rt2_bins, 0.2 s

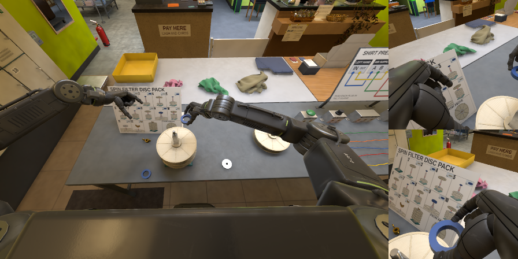R 497 29 284, -12 56 -82, 98 22 0, 31, tips 12 8 104, 12 66 105, 5 38 53, -8 35 47, -18 35 43. L 498 237 345, -18 -55 -82, -95 30 0, 51, tips 13 4 105, 12 -82 105, 5 -36 62, -9 -34 56, -18 -33 50. Base. Head -1 56. Camera 125 0 742, 56 -1 -83, -2 -100 0

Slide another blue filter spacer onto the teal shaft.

0 110 151 124 127 128 138 204 128 128 128 128 128 128 128 128 128 128 128 128 128 128 128 128 128 128 128 128 128 96 128 128 128 128 128 128 128 128 128 128 128 128 128 128 128 128 128 128 128 128
